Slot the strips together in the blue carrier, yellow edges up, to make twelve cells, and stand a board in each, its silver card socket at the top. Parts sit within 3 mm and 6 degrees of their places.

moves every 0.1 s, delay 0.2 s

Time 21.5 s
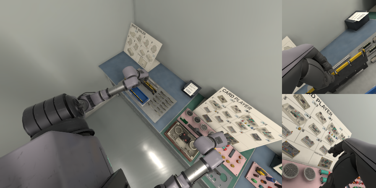C565 R626686260539592503589462526096t515488623i526605624m505606625r484606622l460602603e528654193 L508682362504600504421505438000t515459624i521446625m505448625r488458556l472461551e416643302

L478517479501500501500
L481517482
L486515487
L490512492
L495506496
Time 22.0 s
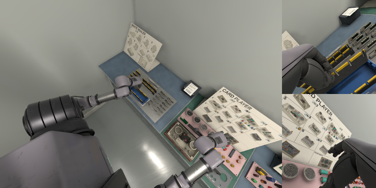C565 R627686260539592503589461526096t515488623i526605624m505606625r484606622l460602603e528654193 L496689352502600506421506439000t515459624i521446625m505448625r488458556l472461551e404640294

hold
L501500500
hold
hold
L500502501499502498500
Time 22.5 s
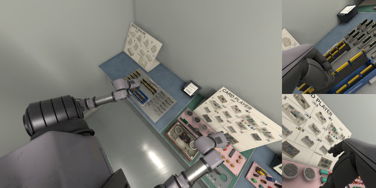C565 R626686260539592503589461526096t515488623i526605624m505606625r484606622l460602603e527654193 L494691350503600506421506439000t515459624i521446625m505448625r488458556l472461551e403640292

L499505501498503495500
L499506502497503494500
L499506501497502495500t501480492i499512495r500499500l500499499
L500506501
L500506500
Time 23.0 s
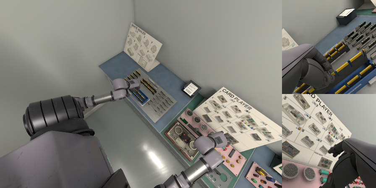C565 R626686260539592503589461526096t515488623i526605624m505606625r484606622l460602603e527654193 L494693351509600502419508441000t515459624i521446625m505448625r488458556l472461551e400637295

L501505499
L501503499
L501503499
L500504500499500499500
L499505501
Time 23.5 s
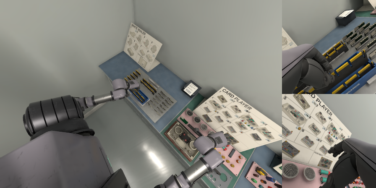C565 R627686260539592503589461526096t515488623i526605624m505606625r484606622l460602603e527654193 L495696350510599502419509442000t515459624i521446625m505448625r488457556l472460551e401638293

L498505502498500498500
L499504501
hold
L500501500
hold
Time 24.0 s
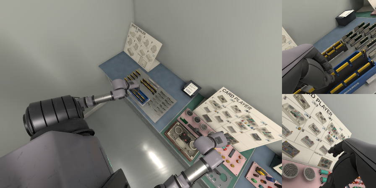C565 R626686260539592503589461526096t515488623i526605624m505606625r484606622l460602603e527654193 L494698351512599499420510441000t515459624i521446625m505448625r488457556l472460551e401638294

Li499513494m500509495
L500503500t501490496i499507497m500505498
L500510500t500499500i500499500m500501500
L501515500t500501500m500499500
L501515500i500499500
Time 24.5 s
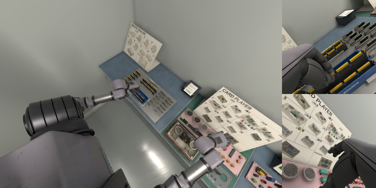C565 R626686260539592503589461526096t515488623i526605624m505606625r484606622l460602603e527654193 L494700351512599499419510441000t515460624i521446625m505447625r488457556l472460551e402639293

L501510500t500500499i500499500m500499500
L500505501t500501500i500499500m500499500
L501502501t500503500i500497500m500497500
L501500501
L500498501
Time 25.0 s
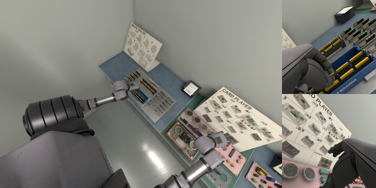C565 R626686260539592503589461526096t515488623i526605624m505606625r484606622l460602603e528654193 L495704351512599499419510441003t515463624i521444626m505445625r488457556l472460551e404641291

L500495500t500502500
L500491500
L500486500
L505485505500500501500t500499500m500498500r500502504l500502504
L513487512500499502500r500501505l500501504
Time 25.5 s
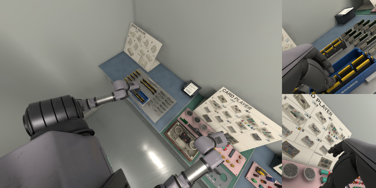C565 R627686260539592503589461526096t515488623i526605624m505606625r484606622l460602603e528654193 L495701351512599499420510441008t515465624i521442626m505443625r488457556l472460551e403640293

L524490520500499503500t500499500r500501505l500501505
L531494526500499503500r500501506l500501505
L535497529501499504500
L536500532501498504500r500501504l500501503
L535503531501498504500
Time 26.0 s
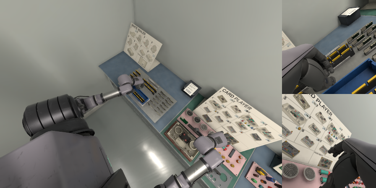C565 R626686260539592503589461526096t515488623i526605624m505606625r484606622l460602603e527654193 L506697362507600500420506440008t515464624i521442626m505441625r489459564l473462558e419646298

L532507529501499504500l500500501
L526510522501499503500r500500501
L518514515501499502500
L510517508
L503518503
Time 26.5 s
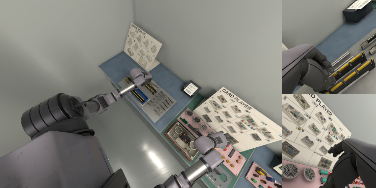C565 R627686260539592503588461526096t515488623i526605624m505606625r484606622l460602603e527654193 L521701375502600500421502438008t515464624i521442626m505441625r489460566l473462559e444650303

L500515501
hold
L500502500
hold
hold
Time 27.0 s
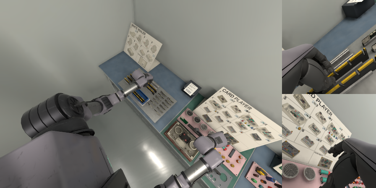C565 R627686260539592503589461526096t515488623i526605624m505606625r484606622l460602603e527654193 L522706376501600501421502438008t515464624i521442626m505441625r489460566l473462559e447650302

L500499500t500498500i500504500m500504500
Lt500496500i499506500m500505500
L499499500m500505500
Lt500496501i500505500m500505500
Lt501497499i500503499m500502499
Lt502489496i499507497m500505497r500500498l500500499
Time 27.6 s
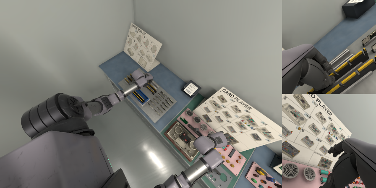C565 R626686260539592503589461526096t515488623i526605624m505606625r484606622l460602603e527654193 L522706375501600501421502438001t515462625i521446626m505447626r489460566l473462559e447650302

L500501500502500499500t503480491i499511495m500508495r500500497l500500497
L499500499503501497500t503478490i499512495m500509495
L499499499i499513495m500509495r500500497
L499498500r500500497l500500498
L501492500l500500498
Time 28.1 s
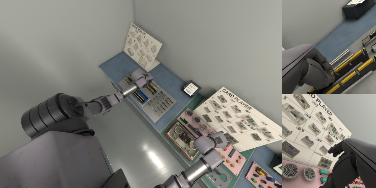C565 R626686260539592503589461526096t515488623i526605624m505606625r484606622l460602603e527654193 L522706375504600504421505439000t515460623i521447626m505448625r489460563l473462556e445651301

L500484499t502480491r500500497l500500498
L495473496l500499498
L490464493499500499500
L485462487i499513494r500499497l500499498
L482464484
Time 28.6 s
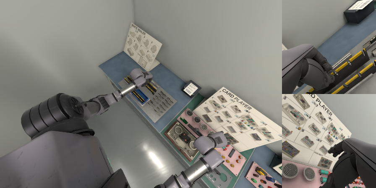C565 R627686260539592503589461526096t515488623i526605624m505606625r484606622l460602603e527654193 L520695374505600504421506439000t515460623i521447626m505448624r489460559l473461553e439650302

L479471480
L477480479500500501500m500509496r500499499l500499499
L476490478
L477498479501500501500
L479507481501500501500
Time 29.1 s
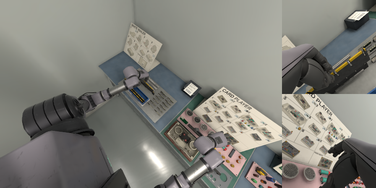C565 R626686260539592503589461526096t515488623i526605624m505606625r484606622l460602603e528654193 L509682364504600504421506439000t515460623i521447625m505448625r488458556l472460552e420644303

L481513482501500501500
L483516484
L486516487500500501500
L489515491
L493512493500500501500
